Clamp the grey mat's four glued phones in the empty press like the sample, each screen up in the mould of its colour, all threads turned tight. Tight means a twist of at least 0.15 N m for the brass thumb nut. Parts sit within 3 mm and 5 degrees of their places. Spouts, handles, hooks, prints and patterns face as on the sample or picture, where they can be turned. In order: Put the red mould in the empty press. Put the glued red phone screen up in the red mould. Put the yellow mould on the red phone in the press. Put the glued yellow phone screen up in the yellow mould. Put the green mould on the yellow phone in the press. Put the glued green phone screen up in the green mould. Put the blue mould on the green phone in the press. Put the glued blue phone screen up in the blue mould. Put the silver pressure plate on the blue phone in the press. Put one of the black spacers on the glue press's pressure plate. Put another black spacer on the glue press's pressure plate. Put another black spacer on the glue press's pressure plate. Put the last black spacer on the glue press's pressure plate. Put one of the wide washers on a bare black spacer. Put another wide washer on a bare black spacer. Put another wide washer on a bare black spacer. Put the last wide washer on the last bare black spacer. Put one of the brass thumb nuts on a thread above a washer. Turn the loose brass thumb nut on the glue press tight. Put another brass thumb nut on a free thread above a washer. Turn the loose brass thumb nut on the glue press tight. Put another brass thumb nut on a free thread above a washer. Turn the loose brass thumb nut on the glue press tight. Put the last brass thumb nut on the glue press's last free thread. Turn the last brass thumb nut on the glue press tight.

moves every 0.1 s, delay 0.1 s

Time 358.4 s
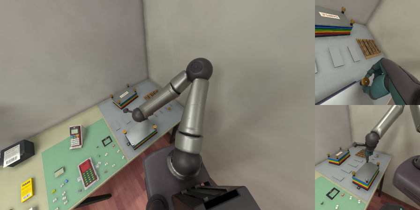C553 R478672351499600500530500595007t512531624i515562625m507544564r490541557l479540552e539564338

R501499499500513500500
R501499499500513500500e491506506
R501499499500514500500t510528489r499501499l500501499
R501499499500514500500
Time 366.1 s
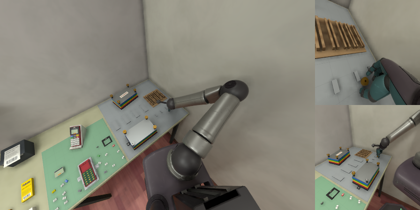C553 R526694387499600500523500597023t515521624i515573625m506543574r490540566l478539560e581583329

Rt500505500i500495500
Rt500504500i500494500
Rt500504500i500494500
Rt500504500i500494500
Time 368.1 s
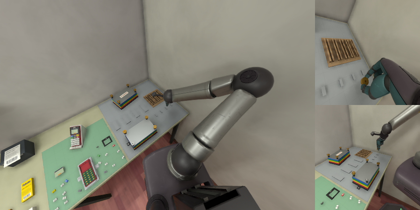C553 R515663373499600500525500597008t515530624i515562626m506544564r490541557l478541552e571556313

R453496438500501500500e469487510
R452499437e464491518
R452499437r499501499e457494523
R452500437e450497526
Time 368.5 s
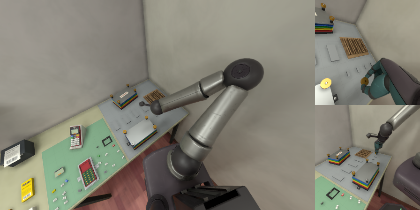C553 R498662351499600500526500597009t515530624i515562626m506545563r490542556l478542551e559552318

R453500438499501500500e442500528
R452500438e434503527
R453500437e426506524
R452500437e420509518
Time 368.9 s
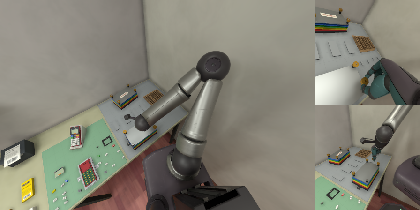C553 R481662329499600500527500596009t515530624i515562626m506545563r490542556l478542550e537552327

R453500437500501500500e416512511
R453501438e414515504
R461505447
R474511464
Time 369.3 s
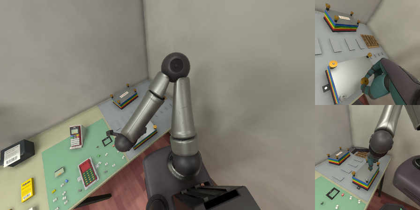C553 R465663308499600501528500596009t515530624i515562626m506545563r490542556l478542550e508556329

R488513481
hold
R500503498
hold
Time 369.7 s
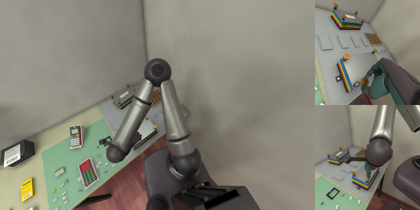C553 R461666304500600500528500596009t515530624i515562626m506545563r490542556l478542550e499560329

hold
R500500499
R499501499
R498501498
R497501497
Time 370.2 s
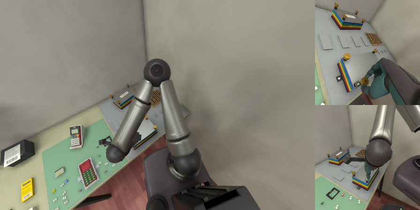C553 R461667303500600500528500596009t515530624i515562626m506545563r490542556l478542550e498560329

R496501497
R496501498
R497502498
hold
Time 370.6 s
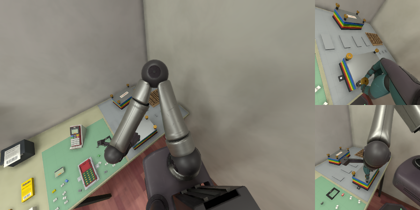C553 R459667303500600500528500596009t515530624i515562626m506545563r490542556l478542550e496561329

R501502499
R501503499
R502505499
R501505499
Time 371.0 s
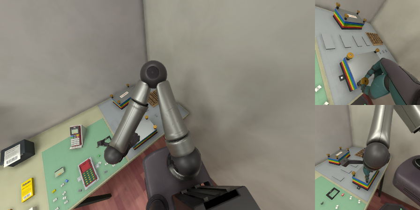C553 R459669303500600500528500596009t515530624i515562626m506545563r490542556l478542550e495562329

R501505500
R501505500
R501505499
R501505499
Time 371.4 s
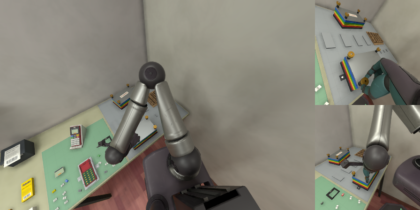C553 R459671303500600500528500596009t515530624i515562626m506545563r490542556l478542550e494563330

R501504499
hold
R501499499
Rt503517495r500501500
hold
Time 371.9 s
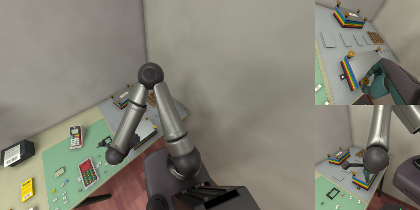C553 R459671303500600500528500596009t515530624i515562626m506545563r490543556l478542550e493564330

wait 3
R501500500t502512497i502488496
Rt500503499i500497499
Rt500498500i500502500
Rt500496500i500504500
Rt500494500i500508500m500500501r500499501l500500501
Rt500489500i500511500m500498504r500497503l500498504
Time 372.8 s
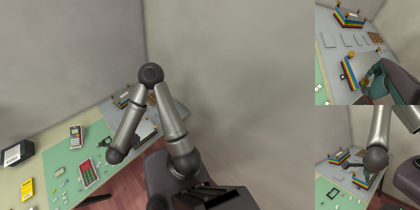C553 R459671303499600500528500596015t515526624i515566626m506545563r490543556l478542551e493564330

Rt500494500i500508500m500499507r500498506l501497504
Rm500498508r500500505l501499503
Rm500500506r500500503l501498503
Rm500500504r500500502l501499503
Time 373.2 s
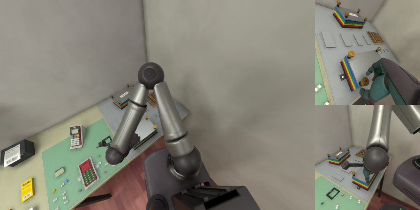C553 R459671303499600500528500596024t515519624i515574626m506543571r490541562l478540555e493564330

R501499498m500501503r500500502
R499499496i500499500r500500502
R500498492r500500502l500500502
R506499483r500500502
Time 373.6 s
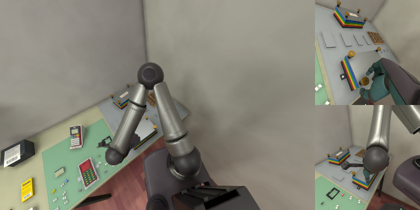C553 R459671302500600500528500596024t515520624i515574626m506544574r490541564l479538558e492564329

R510499475
R503499470r500499501l500501501
R491499473
R479500484
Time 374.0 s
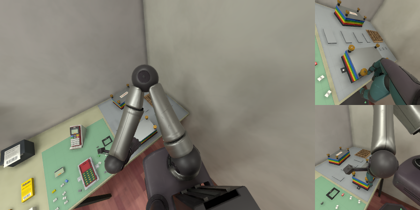C553 R459671293500600500528500596026t515520624i514577626m506544574r490540566l478539559e485565326

R475500500500500500500i501494499
R480500517i502497499
R495500526
R512500525i500501500e523496513
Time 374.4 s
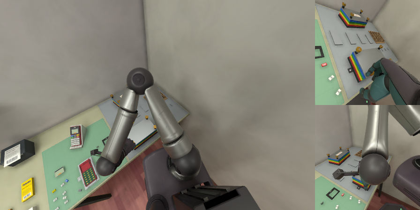C553 R453671296500600500528500596023t515520624i516571624m506544574r490540566l478539559e485565326

R523499515i499503501e521495510
R526499498i499505501
R523500482i498503501
R507500472
